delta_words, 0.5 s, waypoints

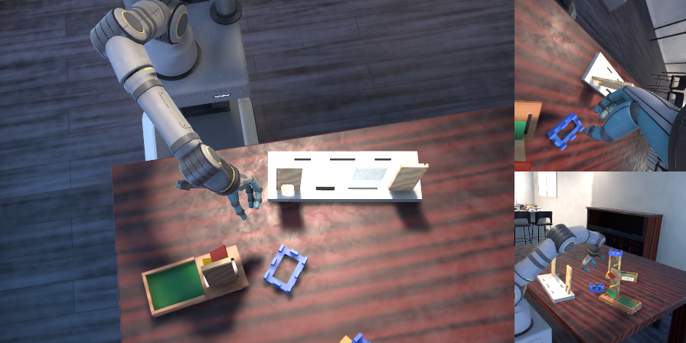R -60 1211 423, 21 80 -56, 49 41 77, 26, tips 13 20 105, 18 59 105, 3 59 105. Base. Camera 1398, -3 92 39, 100 3 0

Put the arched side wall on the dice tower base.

R right 42 up 33 away 67 tipaway 15 ccw 26 tipright 21 close 1t500500500i500500500 B500500500
